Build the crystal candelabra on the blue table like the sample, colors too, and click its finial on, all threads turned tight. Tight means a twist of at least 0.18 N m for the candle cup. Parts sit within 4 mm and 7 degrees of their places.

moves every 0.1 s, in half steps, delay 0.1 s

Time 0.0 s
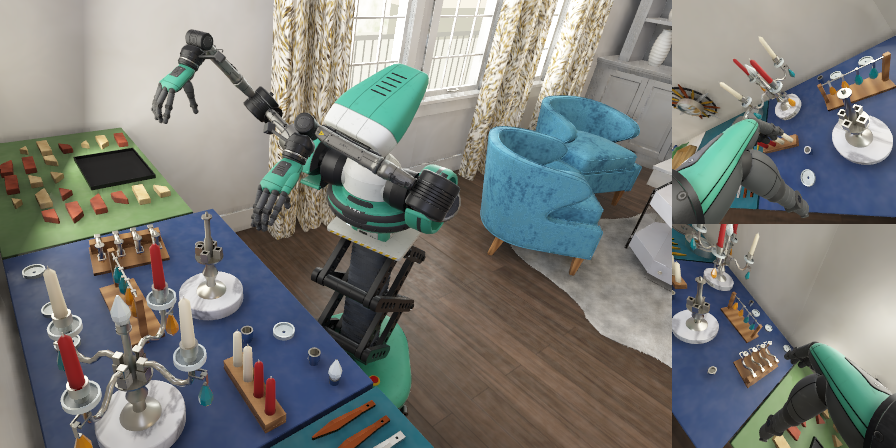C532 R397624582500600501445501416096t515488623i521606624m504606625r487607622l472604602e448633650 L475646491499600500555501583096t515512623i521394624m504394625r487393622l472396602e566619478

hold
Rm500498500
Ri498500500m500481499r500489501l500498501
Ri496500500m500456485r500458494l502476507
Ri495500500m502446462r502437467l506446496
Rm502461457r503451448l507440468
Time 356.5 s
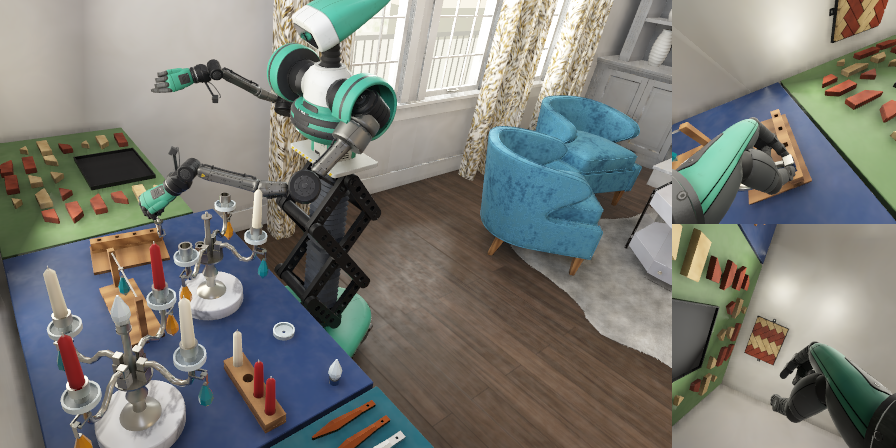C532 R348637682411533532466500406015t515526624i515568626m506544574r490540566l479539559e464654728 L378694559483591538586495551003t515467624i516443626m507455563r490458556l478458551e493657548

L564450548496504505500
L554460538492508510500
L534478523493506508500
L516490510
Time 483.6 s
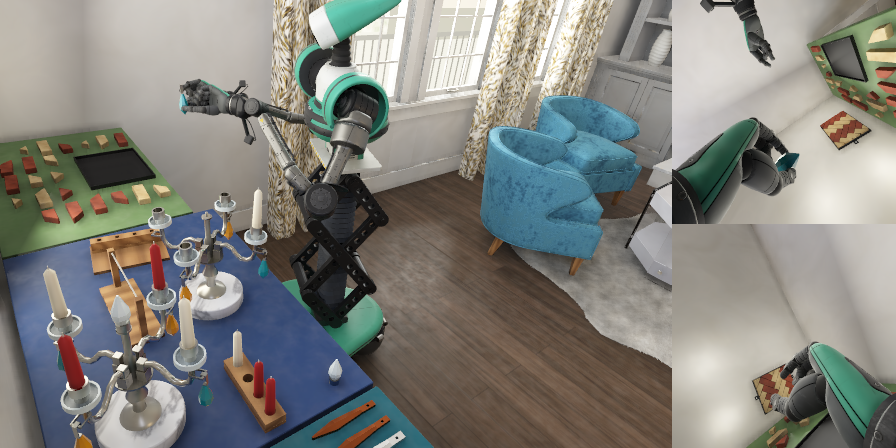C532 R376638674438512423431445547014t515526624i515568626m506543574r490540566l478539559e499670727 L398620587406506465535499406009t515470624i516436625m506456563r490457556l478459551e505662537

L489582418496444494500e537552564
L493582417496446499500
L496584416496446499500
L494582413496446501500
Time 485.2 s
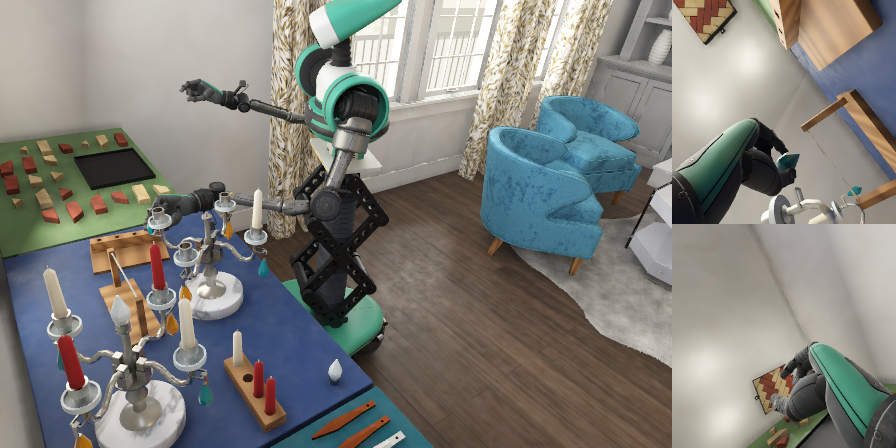C532 R377638674438512423431445547014t515526624i515568626m506543574r490540566l478539559e499670727 L393682513484502401599500484009t515470624i516436625m506456563r490457556l478459551e509675558

L503532455
L509522467
L514514479
L512506489
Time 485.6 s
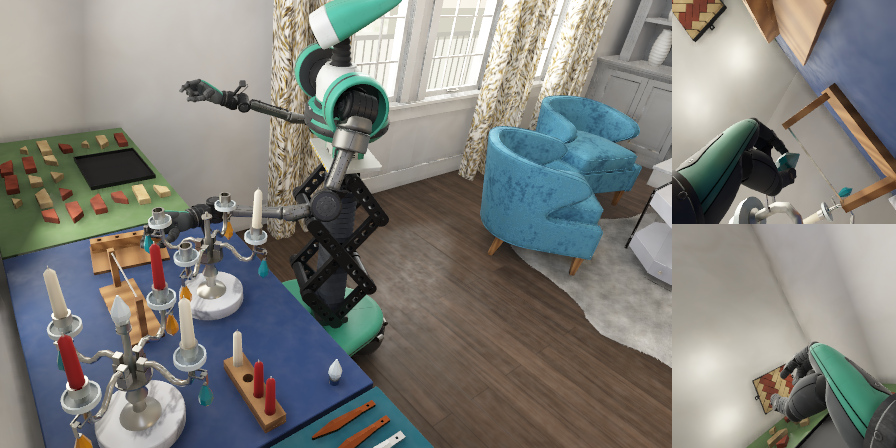C532 R377638674438512423431445547014t515526624i515568626m506543574r490540566l478539559e499670727 L394688505484503401599500484009t515470624i516436625m506456563r490457556l478459551e509674554

hold
hold
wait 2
L504496501
L506496502
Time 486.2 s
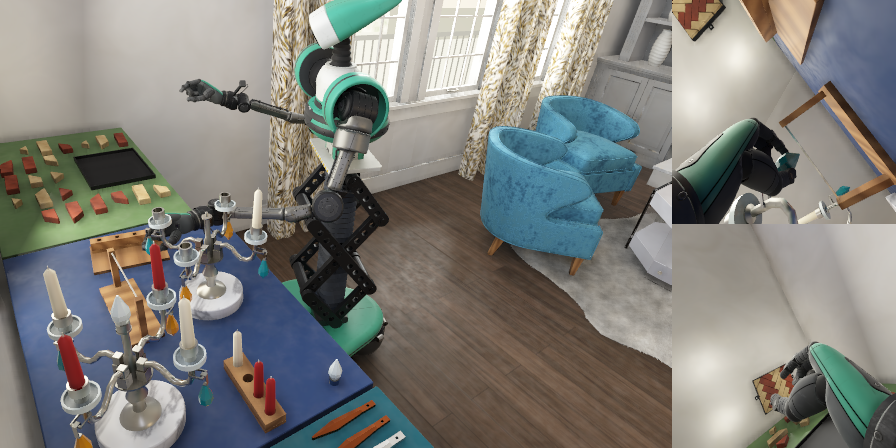C532 R377638674438512423431445547014t515526624i515568626m506543574r490540566l478539559e499670727 L395688504484503401599500484009t515470624i516436625m506456563r490457556l478459551e510674553

L508498501
L509500499
L510500497
L511500498
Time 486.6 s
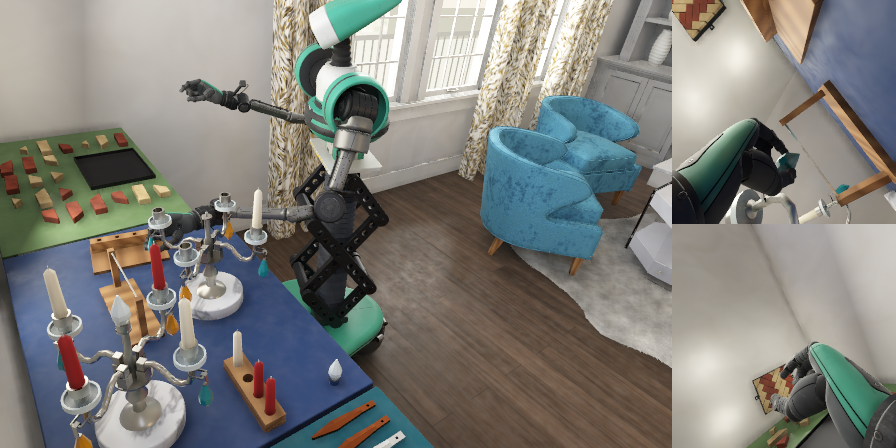C532 R377638674438512423431445547014t515526624i515568626m506543574r490540566l478539559e499670727 L396688504484503401599500484009t515470624i516436625m506456563r490457556l478459551e512674553

L511500498
L509502499
L504506499
L500510500
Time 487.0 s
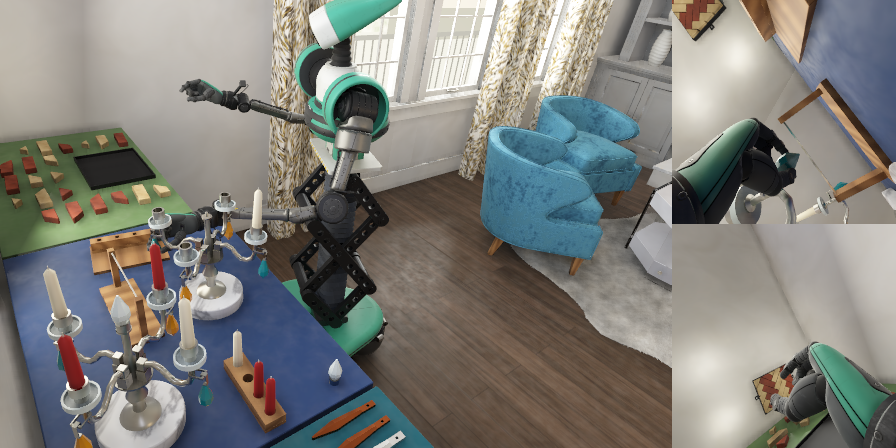C532 R377638674438512423431445547014t515526624i515568626m506543574r490540566l478539559e499670727 L398688504484503401599500484009t515470624i516436625m506456563r490457556l478459551e514674553

L500512500
L500510500498502499500
L500508500
hold
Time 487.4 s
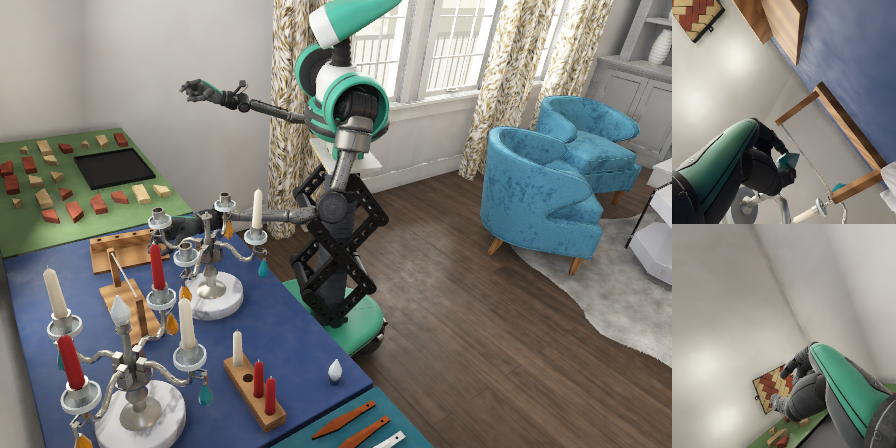C532 R376638674438512423431445547014t515526624i515568626m506543574r490540566l478539559e499670727 L398691504483502401599499483009t515470624i516436625m506456563r490457556l478459551e514674553

hold
hold
Lt502486496i502514496
Lt501495499i501505499
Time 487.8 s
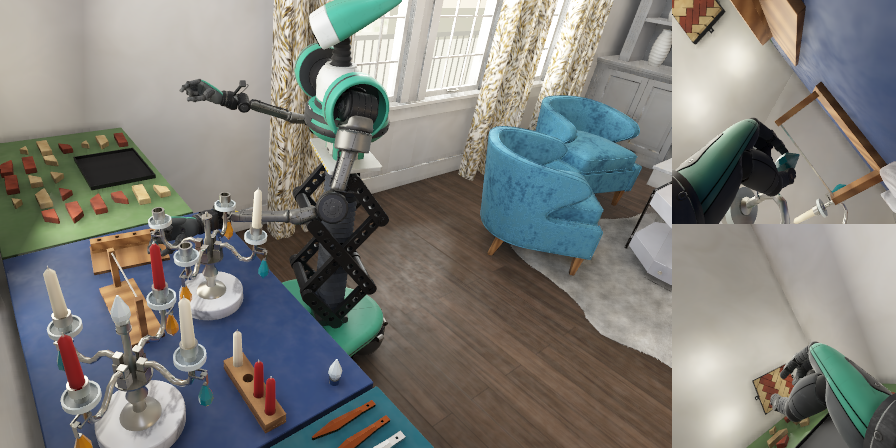C532 R377638674438512423431445547014t515526624i515568626m506543574r490540566l478539559e499670727 L398691504483502401599499483010t514470624i516436625m506456563r490457556l478459551e514674553

Lt500501500i500499500
Lt500501500i500499500
Lt500502500i500499500
Li500498500
Lt501505500i500495500m500500502r500501501l500501501
Li500496500m500501506r500503503l501502503
Lm500502507r500502506l500502505
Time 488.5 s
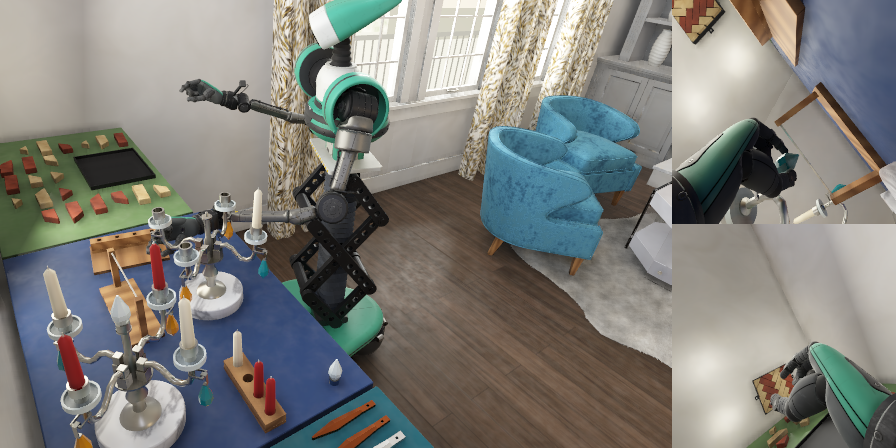C532 R377638674438512423431445547014t515526624i515568626m506543574r490540566l478539559e499670727 L398691504483502401599499483015t514474624i515432625m506456563r490458556l478459551e514674553

Lm500501507
Lm500500505r500500503l500500502
Lm500500502r500500502l501500502
Lm500499502r500500502
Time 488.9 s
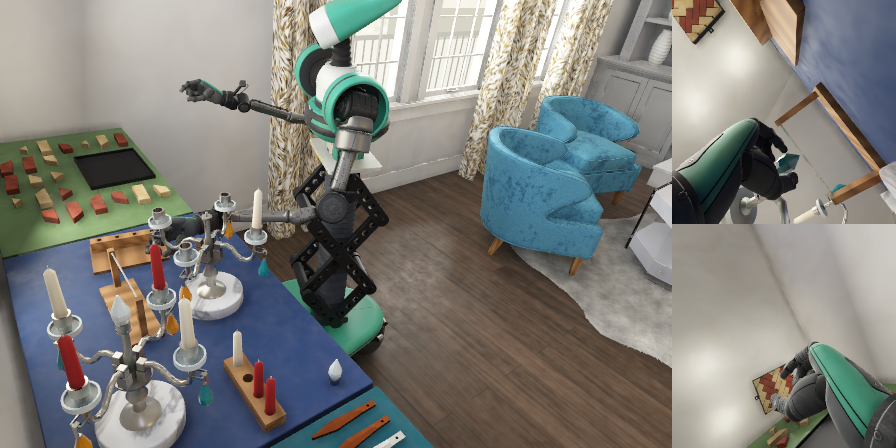C532 R377638674438512423431445547014t515526624i515568626m506543574r490540566l478539559e499670727 L398691504483502401599499483019t515477624i516429625m506457572r490460562l478461556e514674553

Lr500500502l500500502
Lr500500502l500500502
hold
L500500506r500500501
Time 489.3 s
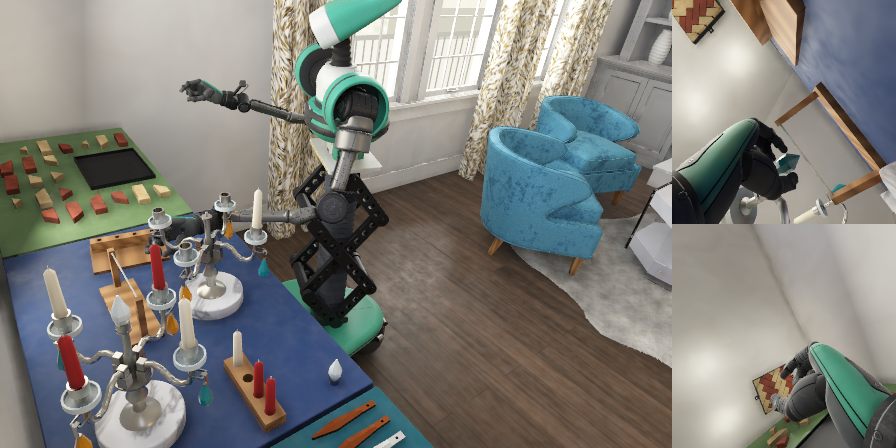C532 R377638674438512423431445547014t515526624i515568626m506543574r490540566l478539559e499670727 L398691504483502401599499483020t515477624i516429625m506456574r491460565l479461559e514674553

L503500516
L505500523
L506498525
L504500525
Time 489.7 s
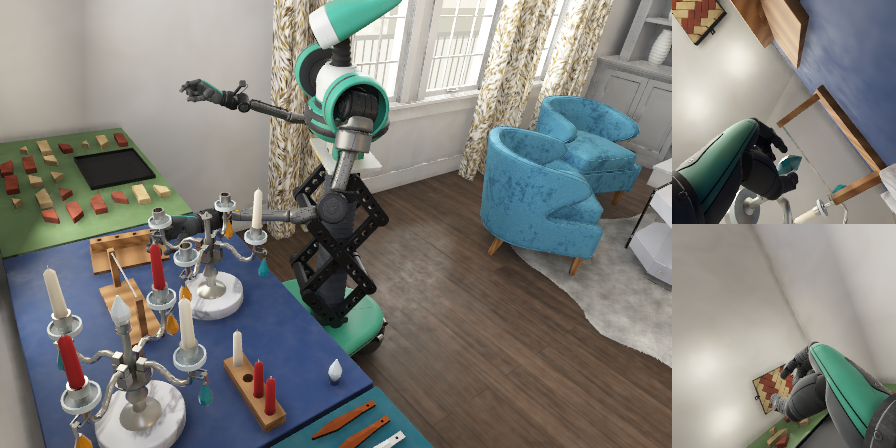C532 R377638674438512423431445547014t515526624i515568626m506543574r490540566l478539559e499670727 L398691506483502401599499483020t515477624i516429625m506456574r491460565l479461559e514675554

L504500525
L504500525
L504500525
L510490527506498500500
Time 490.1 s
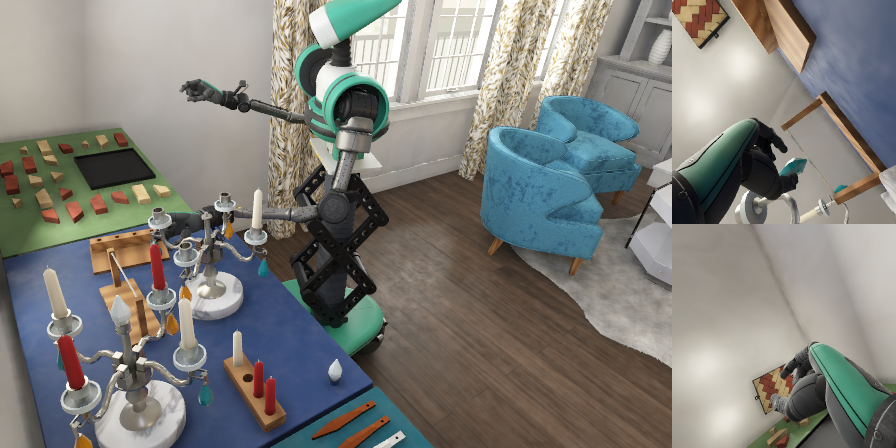C532 R377638674438512423431445547014t515526624i515568626m506543574r490540566l478539559e499670727 L399691511483502401599499483020t515477624i516429625m506456574r491460566l479461559e515676556

L516474533516494502500
L525446530529488502500
L535412521541482504500e505508523
L543386505549480505500e493504514
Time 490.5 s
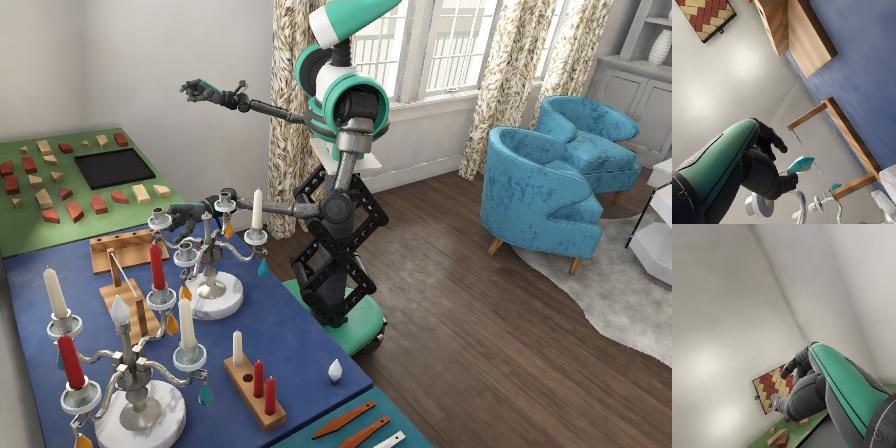C532 R377638674438512423431445547014t515526624i515568626m506543574r490540566l478539559e499670727 L402687517487512402599501487020t515477624i516429625m506456574r491460566l479461559e518677560

L548376491556480505500
L550376479557480507500
L553378470557480507500e440484485
L554382460556478509500e430472465
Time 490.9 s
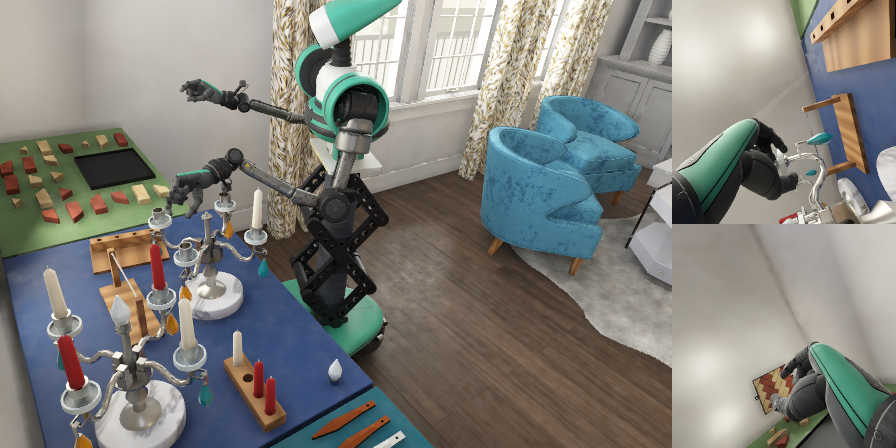C532 R377638674438512423431445547014t515526624i515568626m506543574r490540566l478539559e499670727 L412665517498546411600508501020t515477624i516429625m506456574r491460566l479461559e514677562

L557386452555478511500e420462463
L563396442555476511500e416456475
L569410431555476513500
L573434420554476515500
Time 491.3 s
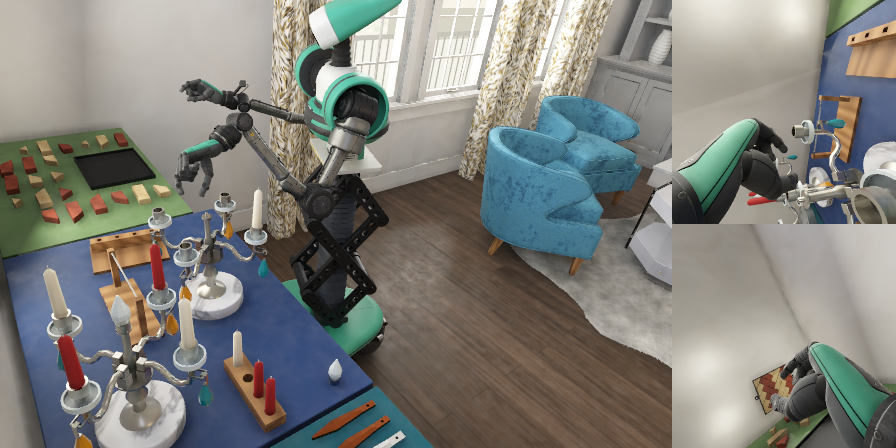C532 R377638674438512423431445547014t515526624i515568626m506543574r490540566l478539559e499670727 L424644509504576435598511519020t515477624i516429625m506456574r491460566l479461559e499671556

L577462408552476516500
L579492403552474516500
L578518400549472517500
L571540400548470519500
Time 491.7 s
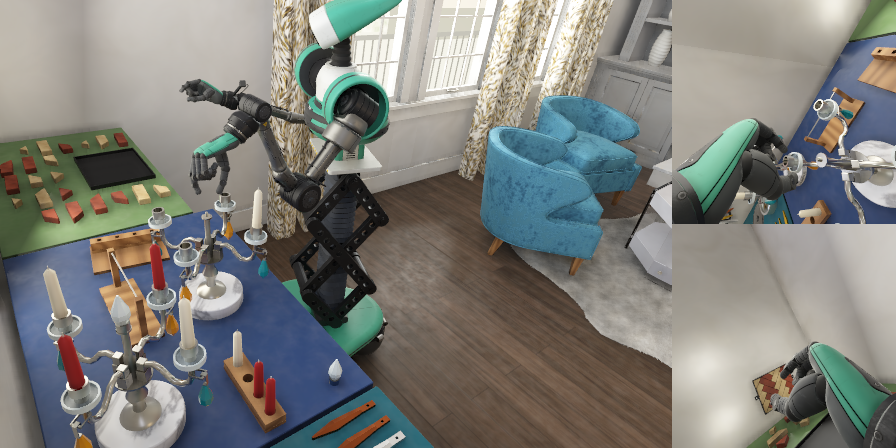C532 R377638674438512423431445547014t515526624i515568626m506543574r490540566l478539559e499670727 L439636493502595468592511538020t515477624i516429625m506456574r491460566l479461559e489662550

L568554403546468520500
L564564408543466522500
L563572412541464523500
L560576413536462525500
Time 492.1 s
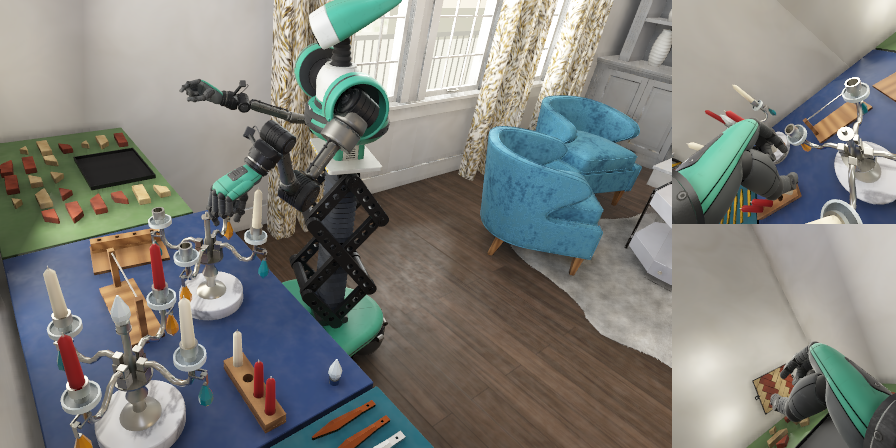C532 R377638674438512423431445547014t515526624i515568626m506543574r490540566l478539559e499670727 L452646475491600501580507560020t515477624i516429625m506456574r491460566l479461559e489659545

L558580414533460526500
L557584416531458528500
L556586418528456529500
L553588421523454531500e510496484
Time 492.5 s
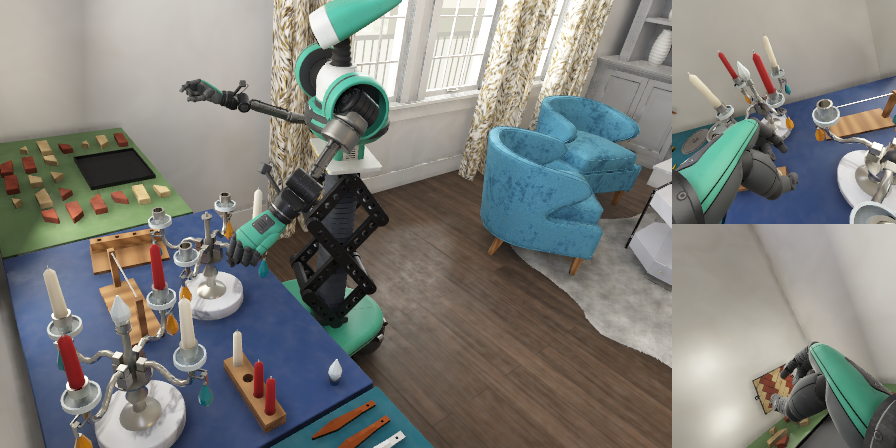C532 R377638674438512423431445547014t515526624i515568626m506543574r490540566l478539559e499670727 L463662459469593521561502579020t515477624i516429625m506456574r491460566l479461559e491657540

L549590422518454532500
L543592426516454533500
L537594430512454532500
L524586445508462526500
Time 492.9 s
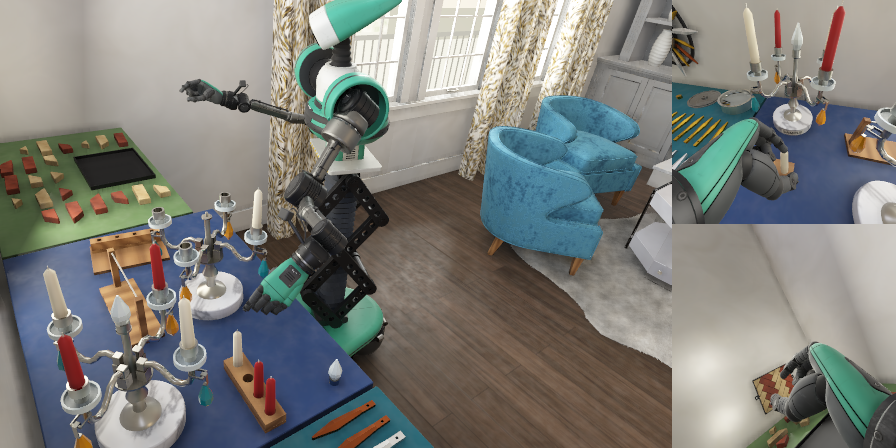C532 R377638674438512423431445547014t515526624i515568626m506543574r490540566l478539559e499670727 L471679444442579522534499594020t515477624i516429625m506456574r491460566l479461559e494656537

L510572461503474516500
L496552475498486506500
L487538489
L489522496
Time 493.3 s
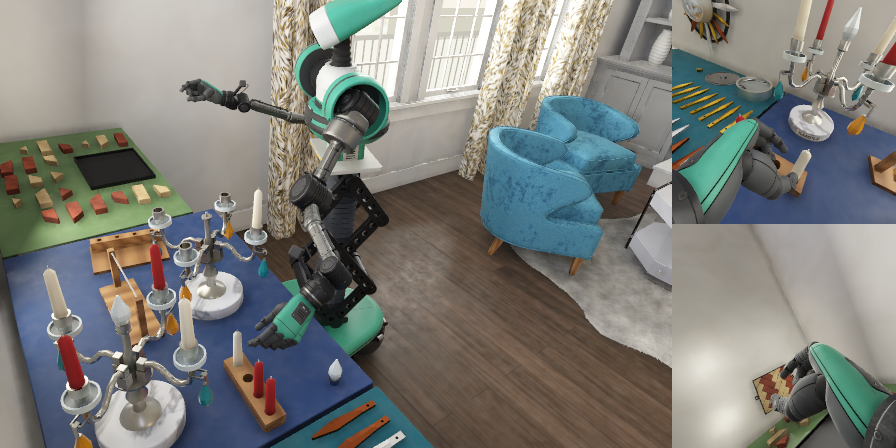C532 R377638674438512423431445547014t515526624i515568626m506543574r490540566l478539559e499670727 L473694436429569513516499599020t515477624i516429625m506456574r491460566l479461559e497657535

L494510500
hold
hold
hold
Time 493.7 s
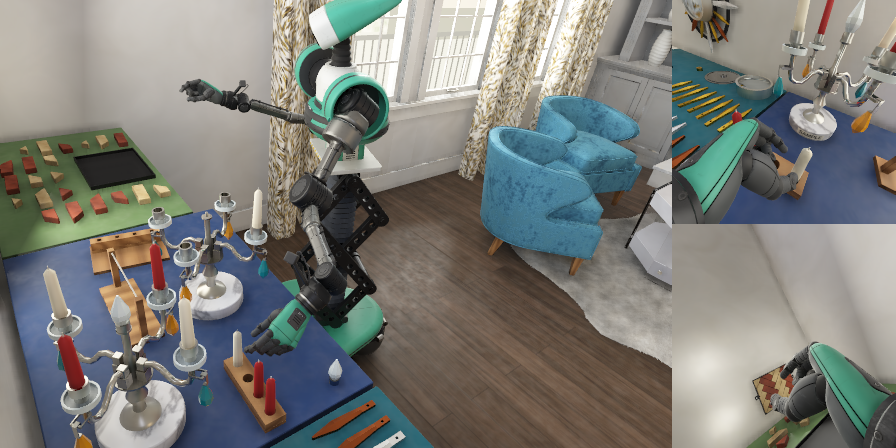C532 R377638674438512423431445547014t515526624i515568626m506543574r490540566l478539559e499670727 L471696435429570511516500599020t515477624i516429625m506456574r491460566l479461559e498657535

L489510500
L480520502
L473526503
L473526503
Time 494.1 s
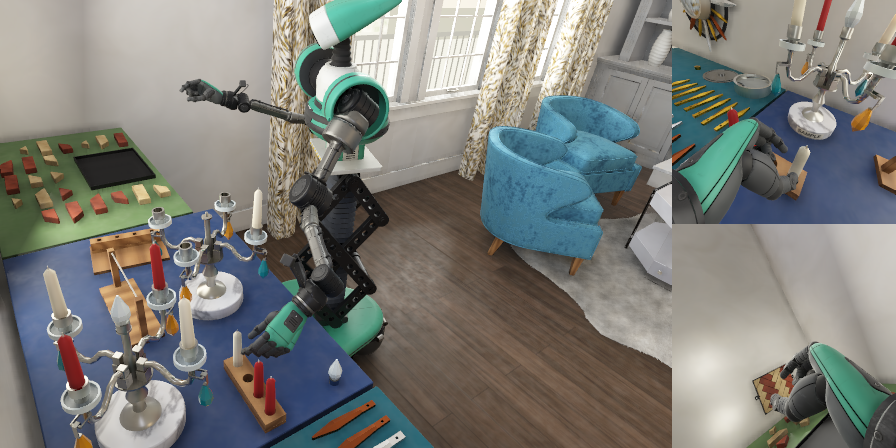C532 R377638674438512423431445547014t515526624i515568626m506543574r490540566l478539559e499670727 L469699435429570511516500599020t515477624i516429625m506456574r491460566l479461559e497657536

L475524504
L480518503
L489512502
L493508502
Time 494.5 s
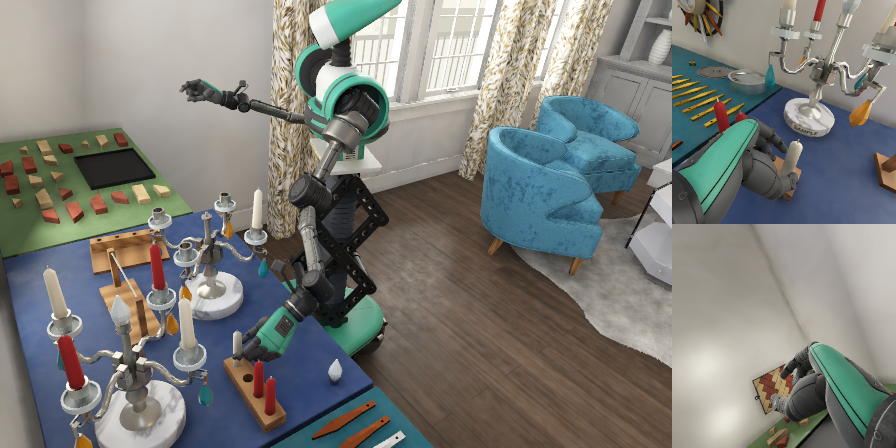C532 R377638674438512423431445547014t515526624i515568626m506543574r490540566l478539559e499670727 L464703436429570512516499599020t515477624i516429625m506456574r491460566l479461559e497657536

hold
hold
L500498500
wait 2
Lt500495500i500505500
hold
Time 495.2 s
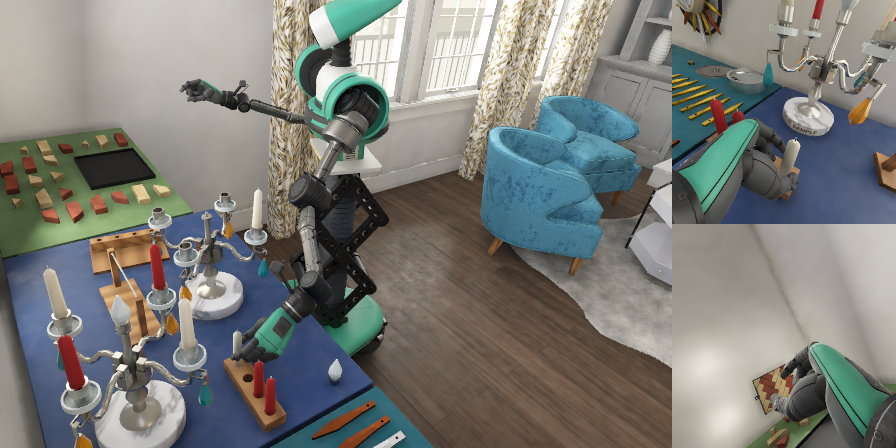C532 R377638674438512423431445547014t515526624i515568626m506543574r490540566l478539559e499670727 L463704436429570511515500599020t515477624i516429625m506456574r491460566l479461559e497657536

Li500505500
Lt500496500i500505500
Li500505500
Lt500496500i500505500
